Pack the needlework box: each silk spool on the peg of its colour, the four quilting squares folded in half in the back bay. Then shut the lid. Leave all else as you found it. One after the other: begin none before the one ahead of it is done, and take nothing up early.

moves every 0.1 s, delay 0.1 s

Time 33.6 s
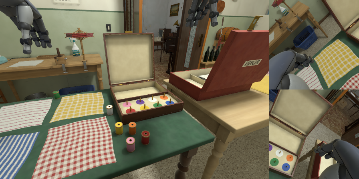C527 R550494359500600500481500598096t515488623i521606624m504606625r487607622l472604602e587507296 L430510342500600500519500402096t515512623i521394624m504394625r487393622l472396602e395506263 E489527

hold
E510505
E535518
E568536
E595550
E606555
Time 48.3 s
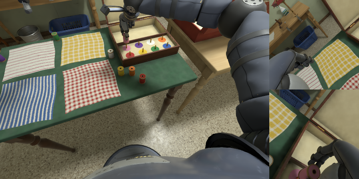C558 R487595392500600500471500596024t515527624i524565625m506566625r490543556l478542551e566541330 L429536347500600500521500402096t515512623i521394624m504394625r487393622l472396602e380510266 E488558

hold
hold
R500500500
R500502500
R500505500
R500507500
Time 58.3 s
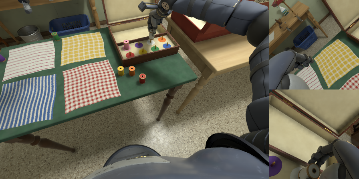C558 R522598404500600500479500598024t515528624i523567625m506567625r490543556l478542551e586545324 L429536347500600500521500402096t515512623i521394624m504394625r487393622l472396602e380510266 E488558

R500510500
R500511500
R500509500t500512497i499492498
R500506500
R500504499
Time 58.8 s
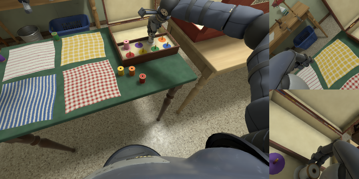C558 R522603404500600500479500598024t515528624i523567625m506567625r490543556l478542551e586547325 L429536347500600500521500402096t515512623i521394624m504394625r487393622l472396602e380510266 E488558

hold
hold
hold
Rt500506498i500496499m500497499
Rt501500500i500499500m500499500
Rt500499500i500502500m500501500
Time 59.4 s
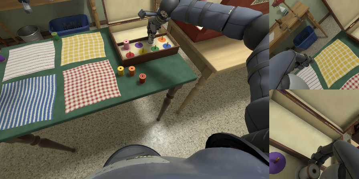C558 R522604404500600500479500598025t514527624i524567625m506567625r490543556l478542551e586547325 L429536347500600500521500402096t515512623i521394624m504394625r487393622l472396602e380510266 E488558

Rt500498500i500503500m500503500
Rt500497500i500504500m500504500
Rt500492500i500507500m500508500r500499502l500499501
Rm500506500r500497503l500500503
Rr500498506l500499503
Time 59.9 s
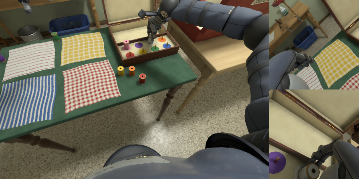C558 R522604404500600500479500598038t515521624i524574626m506574625r490542557l478541552e586547325 L429536347500600500521500402096t515512623i521394624m504394625r487393622l472396602e380510266 E488558

Rr500499504l501498506
Rt500499500
Rr500500502l500500503
Rr500500502l500500502
Rr500500502
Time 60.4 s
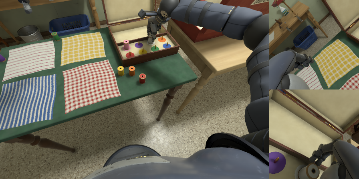C558 R522604404500600500479500598043t514518624i524576625m506576625r490540564l478539559e586547325 L429536347500600500521500402096t515512623i521394624m504394625r487393622l472396602e380510266 E488558

Rr500500502
Rr500500502
R500498500r500500502
R500495500
R500490499
R500485498
R498481492e505488497
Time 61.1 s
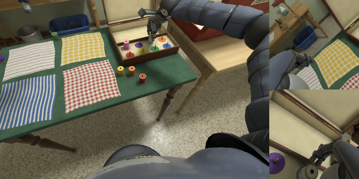C558 R522601403500600500479500598043t514518624i524576625m506576625r490540566l478539559e586546324 L429536347500600500521500402096t515512623i521394624m504394625r487393622l472396602e380510266 E488558

R496481482
R494485472500501500500
R493490464500502500500
R491495458500503500500
R490500455499504500500
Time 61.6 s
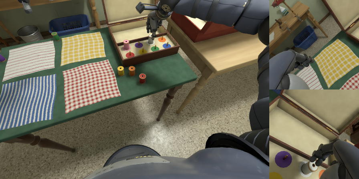C558 R519593390500600501481499598043t514518624i524576625m506576625r490540566l478539559e593541321 L429536347500600500521500402096t515512623i521394624m504394625r487393622l472396602e380510266 E488558

R489501454499504500500
R489502454499505500500
R490502454499505500500
R490502453500505500500
R489503454500504500500e493496503
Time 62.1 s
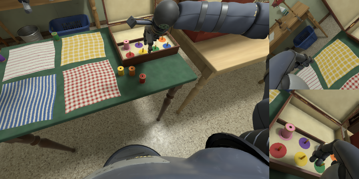C558 R513594365500600500490500600043t514518624i524576625m506576625r490540566l478539559e595540320 L429536347500600500521500402096t515512623i521394624m504394625r487393622l472396602e380510266 E488558

R489505456499504499500
R491508461499504499500
R492514468
R494519476499501500500
R496521483
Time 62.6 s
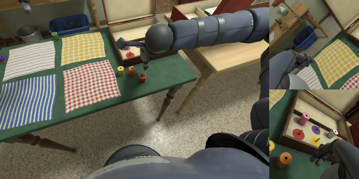C558 R508599344500600501496499600043t514518624i524576625m506576625r490540566l478539559e590542323 L429536347500600500521500402096t515512623i521394624m504394625r487393622l472396602e380510266 E488558

R498522490
R499520495
R500519498
R500517500
R500514500
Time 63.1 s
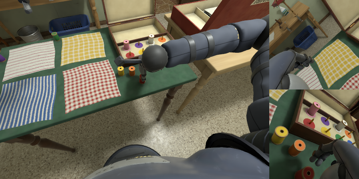C558 R508610340500600500497500600043t514518624i524576625m506576625r490540566l478539559e588548324 L429536347500600500521500402096t515512623i521394624m504394625r487393622l472396602e380510266 E488558

R500509500
R500505500
hold
hold
hold
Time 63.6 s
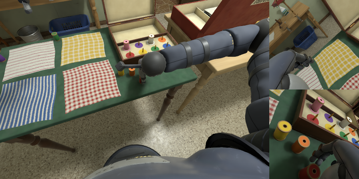C558 R508614340500600500497500600043t514518624i524576625m506576625r490540566l478539559e587549324 L429536347500600500521500402096t515512623i521394624m504394625r487393622l472396602e380510266 E488558

Rt501508500i500491500m500492500
Rt501512500i500488500m500488500
Rt500508500i500492500m500492500
Rt500504499i500498499m500498499r500500499
Rt500509498i499497499m500497498r500500497l501500498
Rt501513496i499494498m500494497
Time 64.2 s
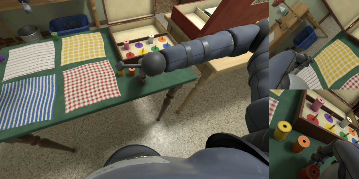C558 R508614340500600500497500600026t515526624i524567625m506567625r490540565l478539559e588549324 L429536347500600500521500402096t515512623i521394624m504394625r487393622l472396602e380510266 E488558

Rt501512497m500494498r500500497l501500497
Rt501512497i499493498m500493498r500500497
Rr500500497l501500498
Rr500500497l500500498
Rr500500497l500500498
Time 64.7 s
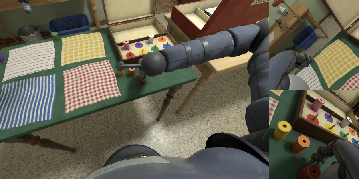C558 R508614340500600500497500600024t515528624i523566625m506567625r490540561l479539555e588549324 L429536347500600500521500402096t515512623i521394624m504394625r487393622l472396602e380510266 E488558

R500497500
R500493500r500501498l500501498
R500486500
R500478500
R500473500r499501499l500501499
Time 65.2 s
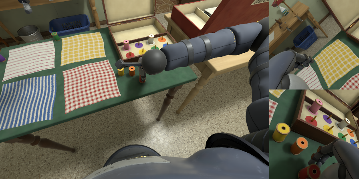C558 R508609340500600500497500600024t515528624i523566625m506567625r490541558l479540552e588546323 L429536347500600500521500402096t515512623i521394624m504394625r487393622l472396602e380510266 E488558

R499470501
R497471506
R494473514500501500500r500502499l500501499
R490479523500504500500
R487486531500507500500e480491507
